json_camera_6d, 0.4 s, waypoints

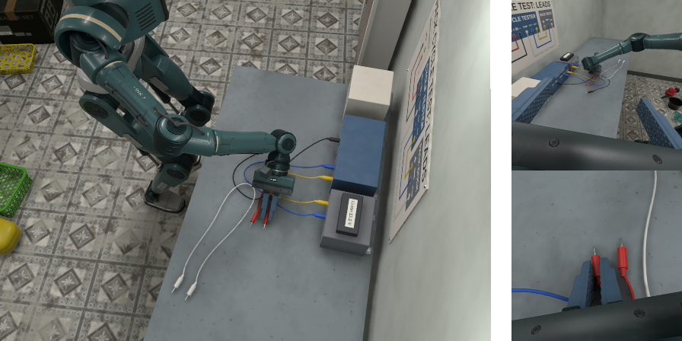R 32 124 1310, -19 96 19, -97 -21 13, 10. L -1 -640 1334, 4 96 -28, -98 10 18, 110. Base. Camera 2043, -1 -48 -88
{"right": {"position": [0.032, 0.124, 1.310], "rotation": [-0.171, 0.159, -0.972, -0.968, -0.214, 0.135], "gripper": 0.010}, "left": {"position": [-0.001, -0.640, 1.334], "rotation": [-0.204, -0.267, -0.942, -0.978, 0.096, 0.185], "gripper": 0.110}, "base": [0.000, 0.000, 0.000]}

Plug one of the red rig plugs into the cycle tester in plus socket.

{"right": {"position": [0.034, 0.107, 1.260], "rotation": [-0.130, 0.168, -0.977, -0.983, -0.154, 0.104], "gripper": 0.000}, "left": {"position": [-0.001, -0.640, 1.333], "rotation": [-0.204, -0.267, -0.942, -0.978, 0.096, 0.185], "gripper": 0.110}, "base": [0.000, 0.000, 0.000]}
